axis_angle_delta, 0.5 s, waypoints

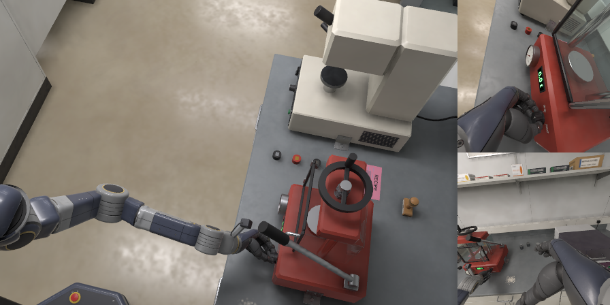R 390 -25 1341, 30 62 -73, 94 -32 11, 96, tips 15 -12 123, 21 106 124, 4 106 125, -13 107 122, -28 104 102. L 680 368 936, 82 -31 -48, 0 -84 55, 18, tips 16 -31 124, 21 -65 125, 3 -63 126, -12 -59 122, -28 -61 110. Camera 608 5 2260, -9 45 -89, 97 22 2

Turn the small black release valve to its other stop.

right position: 0.0 0.0 0.0
left position: 0.1 -0.2 -0.1; rotation: 1.00 0.01 0.01 21.8; gripper: 0.4; thumb: 0.2 -2.6 -1.1; index: -0.1 1.3 -0.4; middle: 0.1 1.0 -0.4; ring: 0.0 0.0 0.0
